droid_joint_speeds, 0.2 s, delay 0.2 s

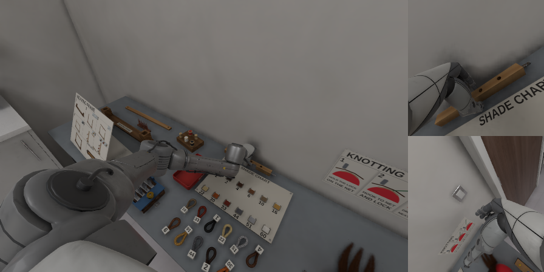R joints -14 68 51 135 81 -80 114, 468 -492 522, 59 69 -42, 55 -72 -42, 104, tips 9 -10 133, 25 112 135, 7 113 135, -11 113 131. L joints 41 37 -68 70 4 -37 79, 762 231 13, 21 -1 -98, -98 2 -21, 18, tips 15 -27 134, 16 -74 135, 7 -47 80, -11 -44 71. Torso joints 797. Base. Head 37 42. Camera 122 48 745, 60 45 -66, 59 -80 0

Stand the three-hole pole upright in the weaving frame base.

[0.00, 0.00, 0.00, 0.00, 0.00, 0.00, 0.00, 0.00, 0.000, 0.000, 0.000, 0.000, 0.000, 0.000, 0.000, 0.000, 0.000, 0.000, 0.000, 0.000, 0.00, 0.00, 0.00, 0.00, 0.00, 0.00, 0.00, 1.00, 0.001, 0.000, -0.006, 0.005, 0.009, -0.006, 0.000, 0.000, 0.000, 0.000, 0.000, 0.000, 0.000, 0.000, 0.000, 0.00, 0.00, 0.00]
